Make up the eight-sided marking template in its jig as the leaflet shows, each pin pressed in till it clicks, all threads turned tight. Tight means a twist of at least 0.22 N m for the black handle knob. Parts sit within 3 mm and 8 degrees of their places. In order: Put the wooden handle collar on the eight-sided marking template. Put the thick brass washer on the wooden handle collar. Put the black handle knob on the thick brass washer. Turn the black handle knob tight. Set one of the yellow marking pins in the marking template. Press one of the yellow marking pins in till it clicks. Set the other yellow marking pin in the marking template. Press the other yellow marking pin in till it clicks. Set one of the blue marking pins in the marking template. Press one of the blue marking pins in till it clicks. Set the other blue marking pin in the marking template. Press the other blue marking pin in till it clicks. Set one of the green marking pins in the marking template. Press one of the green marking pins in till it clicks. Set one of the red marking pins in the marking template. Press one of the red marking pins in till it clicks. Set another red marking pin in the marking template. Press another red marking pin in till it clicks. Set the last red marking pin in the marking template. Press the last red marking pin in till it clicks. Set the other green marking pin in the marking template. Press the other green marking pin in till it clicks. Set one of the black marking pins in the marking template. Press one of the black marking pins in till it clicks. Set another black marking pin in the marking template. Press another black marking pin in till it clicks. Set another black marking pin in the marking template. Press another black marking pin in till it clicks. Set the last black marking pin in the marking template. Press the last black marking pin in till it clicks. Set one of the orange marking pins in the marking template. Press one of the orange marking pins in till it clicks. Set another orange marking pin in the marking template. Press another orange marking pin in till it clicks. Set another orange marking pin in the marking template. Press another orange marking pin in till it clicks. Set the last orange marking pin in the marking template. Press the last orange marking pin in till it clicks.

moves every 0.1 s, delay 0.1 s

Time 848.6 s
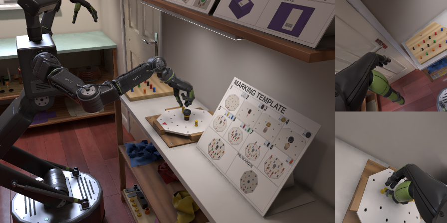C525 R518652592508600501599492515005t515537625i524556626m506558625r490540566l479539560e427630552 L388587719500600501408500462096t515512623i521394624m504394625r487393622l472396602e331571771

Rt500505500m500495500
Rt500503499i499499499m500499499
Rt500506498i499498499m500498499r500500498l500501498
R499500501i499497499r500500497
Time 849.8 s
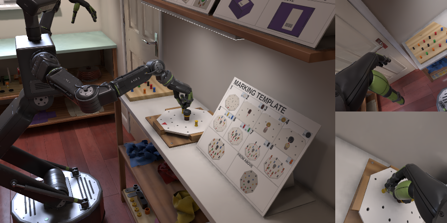C525 R517655592510599502598490515000t515545623i524552626m506554625r490541561l478540555e426631551 L387587720500600501408500462096t515512623i521394624m504394625r487393622l472396602e331571771

hold
R502505499t500499500i499498499m500499499
R501493501t500493501i500504500m500504500r500500502l500500502
R497487509499499500500t500485501i501511500m500509500r500501503l500500503
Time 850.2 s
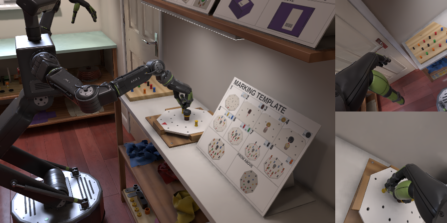C525 R517655592509600502598491515000t515546623i524552626m506554625r490541561l479540555e426631552 L387587720500600501408500462096t515512623i521394624m504394625r487393622l472396602e331571771

R490483519500497499500t500485501i500513500m500511500r500501504
R482486534500495500500m500508500r500500502
R476491545500492500500r500500502l500499501
R474497550500490500500r500499501
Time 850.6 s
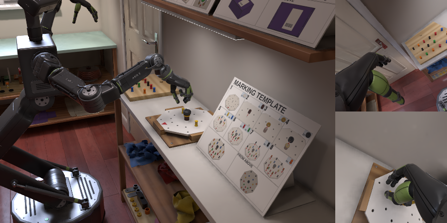C525 R514650599508600502598492519019t515530625i524564626m506564625r490541564l479540558e428630553 L388587719500600501408500462096t515512623i521394624m504394625r487393622l472396602e331571771

R475501550500489500500l500499501e507503509
R475502550500488500500r500499501
R474501551500488500500l500500501
R474501551500488500500
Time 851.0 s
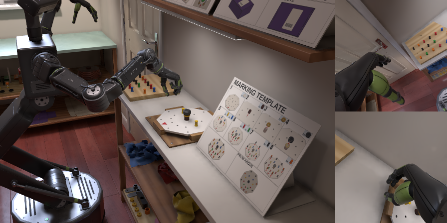C525 R503650621508600502593492535022t515528625i524565626m507565625r490540566l478539559e431632557 L388587720500600501408500462096t515512623i521394624m504394625r487393622l472396602e331571771

R474501551501488500500
R474502551501488501500
R474503550500489500500
R476505546500491500500
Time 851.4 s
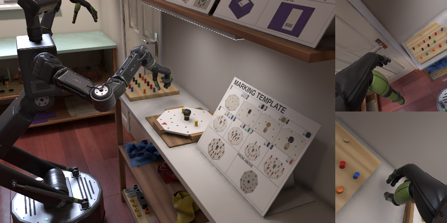C525 R492651643507600504586492551022t515528625i524565626m507565625r490540566l478539559e436635567 L388587720500600501408500462096t515512623i521394624m504394625r487393622l472396602e331571771

R479507541500493500500e509505522
R485510528500496500500
R491510516501498500500
R496507506
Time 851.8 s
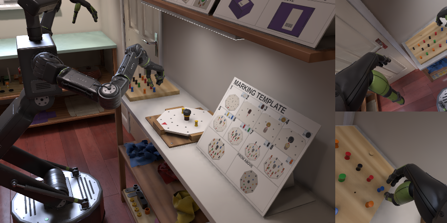C525 R484655660507600504580492559022t515528625i524565626m507565625r490540566l478539559e440638576 L388587720500600501408500462096t515512623i521394624m504394625r487393622l472396602e331571771

hold
R499499499
hold
hold
hold
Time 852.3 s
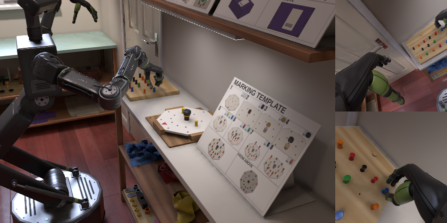C525 R483657662507600505580492560022t515528625i524565626m507565625r490540566l478539559e440639577 L388587720500600501408500462096t515512623i521394624m504394625r487393622l472396602e331571771

R499499499
R499499498
hold
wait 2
R499506499t500506500i500494500m500495500
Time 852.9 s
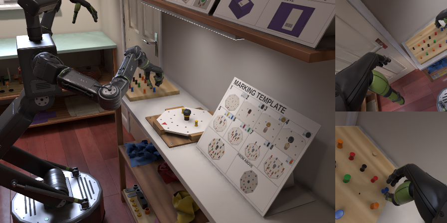C525 R483657662507600505580492560022t515528625i524565626m507565625r490540566l478539559e440639577 L388587720500600501408500462096t515512623i521394624m504394625r487393622l472396602e331571771

R499512499
R498512499t500506500i500494500m500495500
R499508499t500506500i500494500m500495500
Rt500505500i500494500m500495500
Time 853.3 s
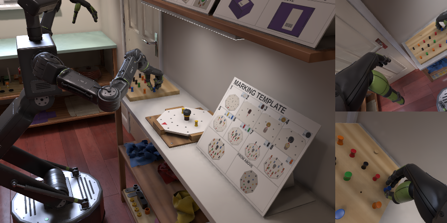C525 R483661662506600505580492560012t515533625i524560626m506561625r490540566l478539559e439641576 L388587720500600501408500462096t515512623i521394624m504394625r487393622l472396602e331571771

Rt500505500i500494500m500495500
Rt500503499i499497499m500499500
Rt501509497i498496498m499497498r500500499l501500499
Rt502515495i498494497m499495497r500500497l501500497
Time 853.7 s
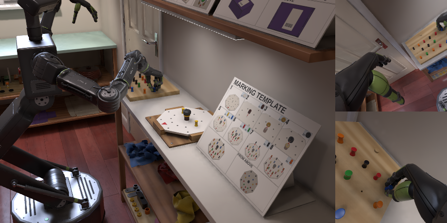C525 R483662661507600505580492560006t515536625i525556626m507557626r490540566l478539559e439641576 L388587720500600501408500462096t515512623i521394624m504394625r487393622l472396602e331571771

Rt502516494i498493497m499494496
R499497500t502516494i499491497m500493497r500500497
R499489500r500500497l500500498
R500480499t501514495i498491497l500500498
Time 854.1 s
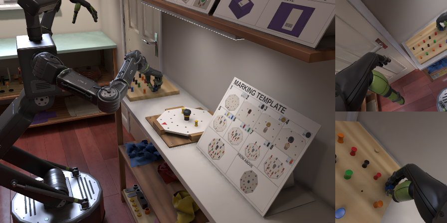C525 R483662661506600505580492560003t515538624i524556626m506557625r491540563l479539557e439641576 L388587720500600501408500462096t515512623i521394624m504394625r487393622l472396602e331571771

R501477497t501514495r500500497l501501498
R503478492500501500500r500500497l501501498
R511482480500503500500
R518487468500504500500r499501497l500500498
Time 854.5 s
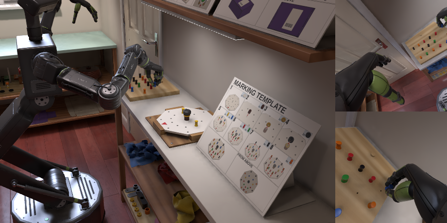C525 R484653660507600505580492559003t515538624i524556626m506557625r491540560l479540554e440638576 L388587720500600501408500462096t515512623i521394624m504394625r487393622l472396602e331571771

R523491459500505500500
R525494455500506500500
R526495454500508500500t502514495r500501499l500501499
R527496454499509500500
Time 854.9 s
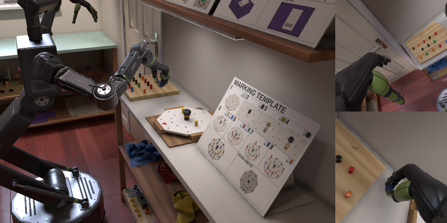C525 R493649644507600505584492553003t515538624i524556626m506557625r490541557l479540552e437635567 L388587720500600501408500462096t515512623i521394624m504394625r487393622l472396602e331571771

R526496454499509500500
R526497454500509499500r500501499l500501499e491492484
R526497453500509499500e492492486
R526497453500509500500e494494490
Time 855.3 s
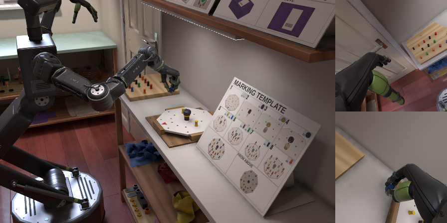C525 R505648624507600503591492542003t515538624i524556626m506557625r490541557l478541551e433632560 L388587720500600501408500462096t515512623i521394624m504394625r487393622l472396602e331571771

R527496454500509500500e497494494
R527496455499509499500
R526497455499509499500
R526496454500509499500
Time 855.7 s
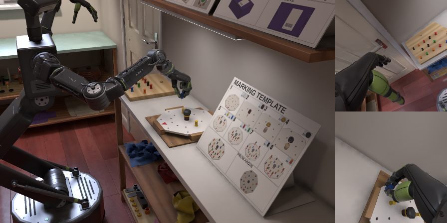C525 R517647603508600502595492529003t515538624i524556626m506557625r490542556l478542551e431629557 L388587719500600501408500462096t515512623i521394624m504394625r487393622l472396602e331571771

R526497454500508500500
R526500455499507500500
R525504458499506499500
R521508463499505499500
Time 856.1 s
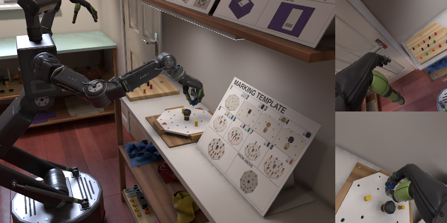C525 R529647583507600502598492518003t515538624i524556626m506557625r490542556l478542551e433627559 L388587719500600501408500462096t515512623i521394624m504394625r487393622l472396602e331571771

R514512476499503499500
R507514488
R502509497
R499502500
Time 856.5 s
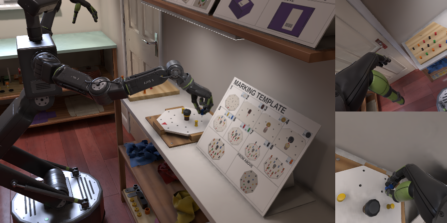C525 R536653572508600501599492513003t515538624i524556626m506557625r490542556l478542551e436627563 L388587719500600501408500462096t515512623i521394624m504394625r487393622l472396602e331571771

hold
R498498500500501500500
hold
R499498501
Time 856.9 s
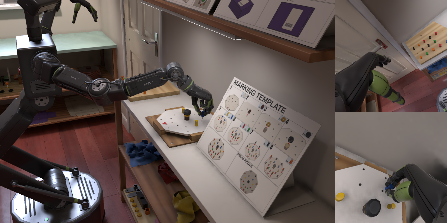C525 R536654571508600501599492512003t515538624i524556626m506557625r490542556l478542551e435627563 L388587719500600501408500462096t515512623i521394624m504394625r487393622l472396602e331571771

Rt502517494m500492497r499501500
R498501502t502519493i497489496m499491496
R497504503
R497506502t502519492
R498506501
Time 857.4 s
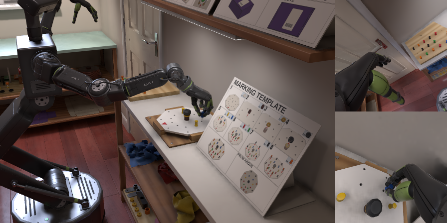C525 R535655572508600501599492512002t515539624i524556626m505556625r490543556l478542551e435628562 L388587719500600501408500462096t515512623i521394624m504394625r487393622l472396602e331571771

R498506500
R498508500
R498510500
R499511499
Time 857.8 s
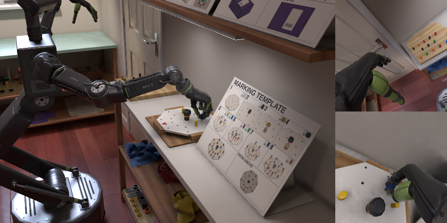C525 R535657572509600501599491512002t515539624i524556626m505556625r490543556l478542551e434629562 L388587720500600501408500462096t515512623i521394624m504394625r487393622l472396602e331571771

R500510499
hold
hold
R499504500t501509497i499494498m500496498
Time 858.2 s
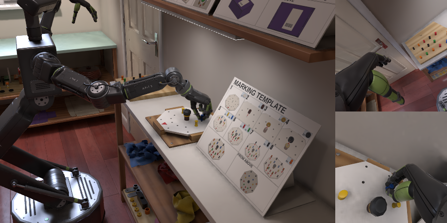C525 R535658572509600501599490512002t515539624i524556626m505556625r490543556l478542551e434630562 L387587720500600501408500462096t515512623i521394624m504394625r487393622l472396602e331571771

R499500500t500499500i500499500m500499500
R500498500t500498500i500502500m500502500
R500495501t500496500i500504500m500504500
R501486501t500495500i500507499m500506500r500499502l500499501
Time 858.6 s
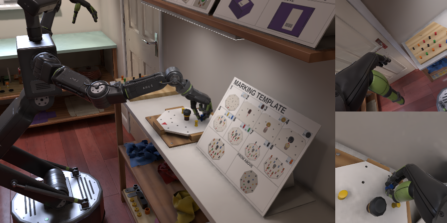C525 R535658572509600501599491512005t515537624i524557626m505557625r490543556l478542551e434630562 L388587719500600501408500462096t515512623i521394624m504394625r487393622l472396602e331571771

R503477500t500494500i499507499m501507500r501497503l501497503
R502481500t500496500i500503499m501503500r500498506l500499504
Rt500499500l501498504
Ri500498500m501499500r500500503l500499505
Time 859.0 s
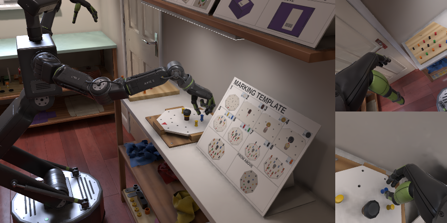C525 R536652572508600501599492512017t515531624i524564625m506564625r490540559l478540553e436627564 L388587719500600501408500462096t515512623i521394624m504394625r487393622l472396602e331571771

Rr500500502l501499504
Rr500500502l500500503
Rr500500502
R498497502r500500502
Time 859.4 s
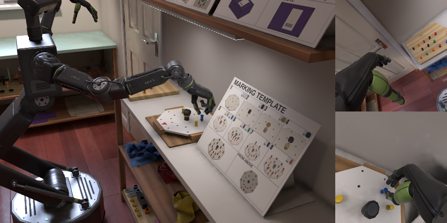C525 R536652572508600501599492512016t515532624i524562625m507563625r490540564l478539559e436627564 L388587719500600501408500462096t515512623i521394624m504394625r487393622l472396602e331571771

Rr500500502l501500501
hold
hold
R499499500t500504500i500496500m500496500
R499500499
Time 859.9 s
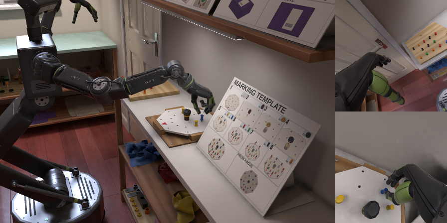C525 R536652572508600501599492512016t515532624i524562625m507563625r490540566l479539560e436627564 L388587719500600501408500462096t515512623i521394624m504394625r487393622l472396602e331571771

Ri500495500m500495500
R499499500t500504500i500495500m500495500
R499501501i500495500m500495500
R499504501t500503500i500495500m500495500
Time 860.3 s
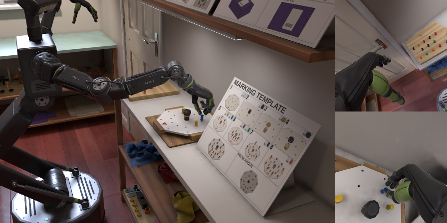C525 R536653571508600501599492512005t515536624i524556625m507556625r490540566l479539560e436627564 L388587719500600501408500462096t515512623i521394624m504394625r487393622l472396602e331571771

R498507500t500504500i500495500m500495500
R498510499
R498516499t500503501
R499521498m500498499
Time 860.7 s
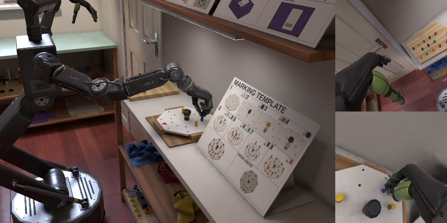C525 R536654571510600501599490512000t515541624i524552626m507553626r490540566l479539560e436628563 L387587720500600501408500462096t515512623i521394624m504394625r487393622l472396602e331571771

R501521498t501501499i499497499m499496498r500500499l500500499
Rr500500497l500500498
Rt501501499i499495498m499494498l500500497
Rr500500497
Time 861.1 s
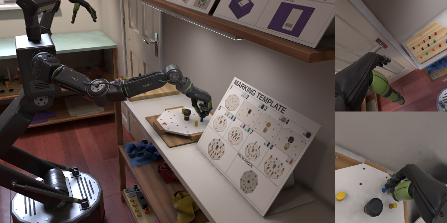C525 R536655571510599501599490512000t514543623i524551626m506552626r490540564l479539558e435629563 L387587720500600501408500462096t515512623i521394624m504394625r487393622l472396602e331571771

R501514498i499496499
R501503500t501498501i500501500m500500499r500501500e499496499
R500490502t501491501i501509500m500508499r500500502l500500502
R498479504500499501500t501487501i501513500m500513499
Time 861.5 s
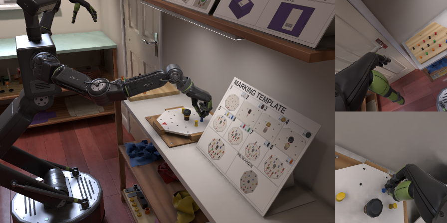C525 R536655572509600501599491512000t514541624i524550625m506552626r490540562l479539557e436628563 L387587720500600501408500462096t515512623i521394624m504394625r487393622l472396602e331571771

R492472509500497500500t500488501i500514500m500513500r500500502
R479474521500496499500r500500502l501500501
R469479533500494500500t500497500i499504500r500500502
R463489539500493500500
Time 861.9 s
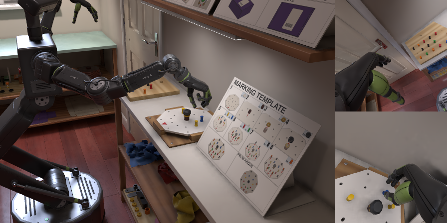C525 R531645578509600501598491517021t515529625i524565625m506565625r490540565l479539559e434626561 L388587720499600501408500462096t515512623i521394624m504394625r487393622l472396602e331571771

R462496541500492500500
R461502542500491501500
R461503543501490501500
R461503543501489501500e491500490
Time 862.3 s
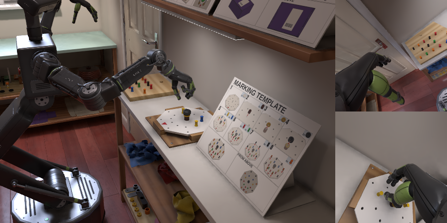C525 R515644595509600501595491529022t515529624i524565625m506566625r490540566l479539559e428628553 L388587719500600501408500462096t515512623i521394624m504394625r487393622l472396602e331571771

R461503542501489501500
R461504543501489501500
R461504543500488501500
R462504542500488500500
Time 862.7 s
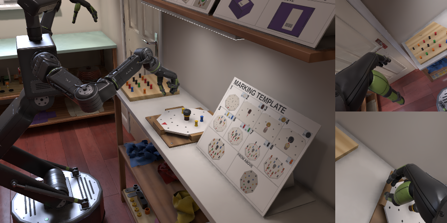C525 R498646614508600503590492544022t515529624i524565625m506566625r490540566l479539559e425629550 L388587719500600501408500462096t515512623i521394624m504394625r487393622l472396602e331571771

R462504542501489500500
R462504542501489501500
R462503542500489501500
R462503542500490500500
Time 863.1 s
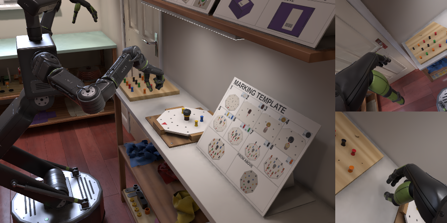C525 R482649632507600505581492558022t515529624i524565625m506566625r490540566l479539559e427631552 L388587719500600501408500462096t515512623i521394624m504394625r487393622l472396602e331571771

R462503542500490500500
R462504542500491500500e515506521
R462505541501492500500
R465506538501493500500
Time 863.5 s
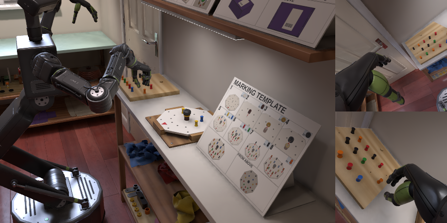C525 R466651650507600505572492569022t515529624i524565625m506566625r490540566l479539559e432634560 L388587720500600501408500462096t515512623i521394624m504394625r487393622l472396602e331571771

R469508534500495501500
R478511523500497501500
R488511513500498500500
R495507505
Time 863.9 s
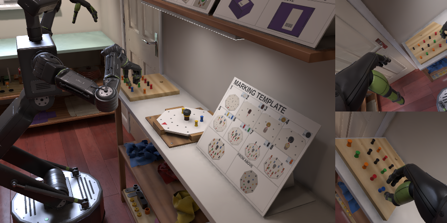C525 R455655662506600506567492573022t515529624i524565625m506566625r490540566l479539559e438638571 L388587720500600501408500462096t515512623i521394624m504394625r487393622l472396602e331571771

hold
hold
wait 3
R500500499
hold
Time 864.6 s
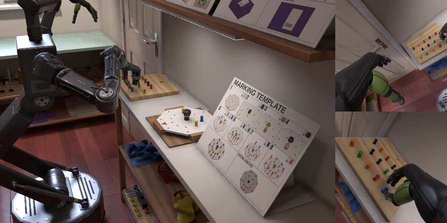C525 R454656663506600506567492574022t515529624i524565625m506566625r490540566l479539559e438640572 L388587720500600501408500462096t515512623i521394624m504394625r487393622l472396602e331571771

R500500499
hold
hold
R499506499t500506500i500495500m500495500
R498512499
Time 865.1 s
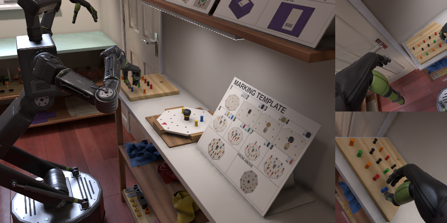C525 R455657663506600506567492574022t515529624i524565625m506566625r490540566l479539559e437640572 L388587720500600501408500462096t515512623i521394624m504394625r487393622l472396602e331571771

R498513500i500495500m500495500
R499509500t500504500i500495500m500495500
R500505500t500504500i500495500m500495500
Rt500504500i500495500m500495500
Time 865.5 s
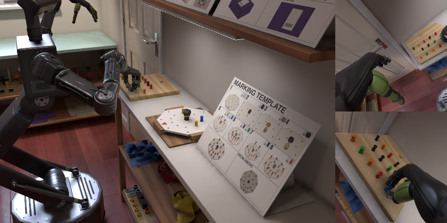C525 R454662663506600505567492574010t515535624i524560626m506560625r490540566l479539559e436642570 L388587720500600501408500462096t515512623i521394624m504394625r487393622l472396602e331571771

Rt500499500i500498500m500495500
Rt500504499i499498499m500499499
Rt501510497i499496498m500497498r500500498l500500499
Rt501513496i499495498r500500497l500500497
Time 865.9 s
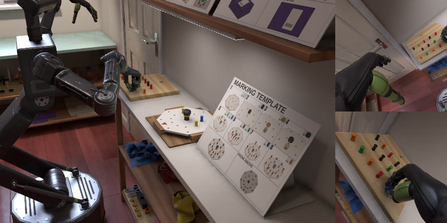C525 R455662663506600505567492574007t515535625i524557626m506556626r490540566l479539559e436642570 L388587720500600501408500462096t515512623i521394624m504394625r487393622l472396602e331571771

R499497499t501511496m500496498
R499489500m500495498r500500497
R500480499t501510497i499494498r500500497l501501498
R502477497500501500500l501501498
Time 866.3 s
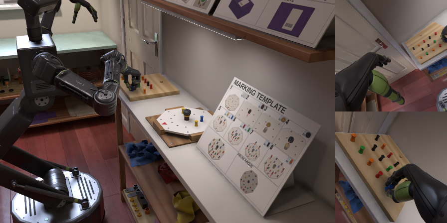C525 R454660663506600506567492574004t515537624i524557625m506557625r490540563l479539557e436642571 L388587720500600501408500462096t515512623i521394624m504394625r487393622l472396602e331571771

R506478493t501511497r500500497l501501498
R516483483500503500500i498494498l500500498
R527489473500506500500t501512496m499494497r500501497l500500498
R534493466500508500500l500500498
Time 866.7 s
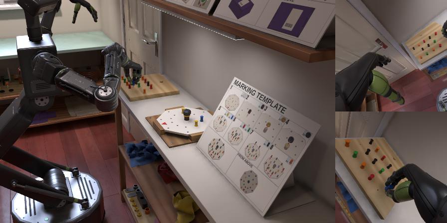C525 R458652659506600505569492572004t515537624i524556625m506557625r490540560l479540554e437637569 L388587720500600501408500462096t515512623i521394624m504394625r487393622l472396602e331571771

R537495462500509500500r500501498l500501498
R538497461500510500500i499493498
R538498462500511500500t501513495m500494497r499501499
R538499462500512499500t501514495i498492497l500501499
